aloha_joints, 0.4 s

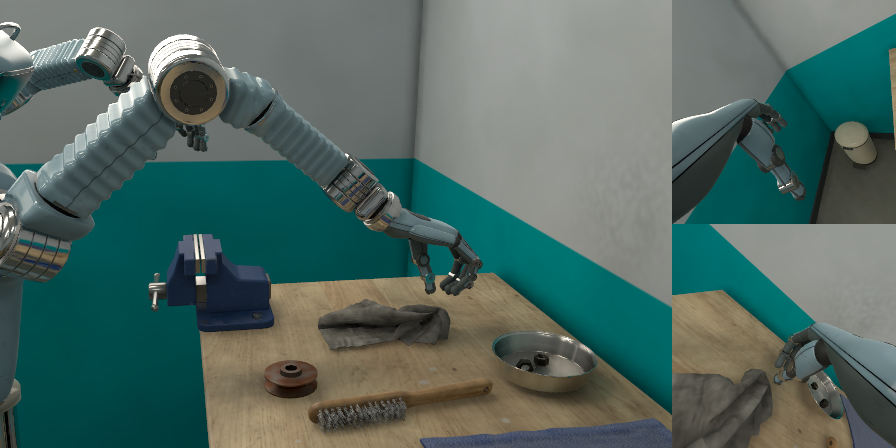R joints -19 147 -18 92 85 -14 84, 546 -588 90, 1 -2 -100, 74 -67 2, 11, tips 16 76 127, 24 103 127, 7 105 127, -11 107 123, -28 110 106. L joints 118 50 -61 110 -108 100 -97, 534 -14 252, 0 0 -100, -100 0 0, 108, tips 16 -23 126, 25 -155 127, 6 -155 127, -11 -156 122, -28 -156 103. Torso joints 286. Camera -475 -1026 500, 81 51 -27, 54 -84 3
[2.060, 0.870, -1.064, 1.924, -1.888, 1.741, -1.692, 1.00, 0.016, -0.023, 0.126, 0.025, -0.155, 0.127, 0.006, -0.155, 0.127, -0.011, -0.156, 0.122, -0.028, -0.156, 0.103, -0.325, 2.563, -0.319, 1.603, 1.491, -0.246, 1.469, 0.10, 0.016, 0.076, 0.127, 0.024, 0.103, 0.127, 0.007, 0.105, 0.127, -0.011, 0.107, 0.123, -0.028, 0.110, 0.106, 0.286]

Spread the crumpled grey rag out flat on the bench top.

[2.057, 0.871, -1.066, 1.927, -1.891, 1.739, -1.690, 1.00, 0.016, -0.023, 0.126, 0.025, -0.155, 0.127, 0.006, -0.155, 0.127, -0.011, -0.156, 0.122, -0.028, -0.156, 0.103, -0.223, 2.402, -0.057, 1.797, 1.230, -0.546, 1.552, 0.16, 0.016, 0.072, 0.127, 0.025, 0.106, 0.127, 0.006, 0.106, 0.127, -0.011, 0.107, 0.123, -0.028, 0.110, 0.106, 0.287]
